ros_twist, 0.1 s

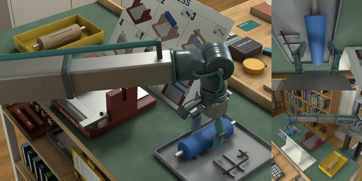R 752 -538 40, 0 0 -100, 3 100 0, 70. Base. Camera 70 -1090 832, 50 62 -60, 78 -62 0

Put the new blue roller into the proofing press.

twist: {linear: {x: 0.003, y: -0.002, z: -0.005}, angular: {x: 0.00, y: 0.00, z: 0.00}}
gripper: {position: 0.070}
cmd_vel: {linear: {x: 0.000, y: 0.000}, angular: {z: 0.00}}
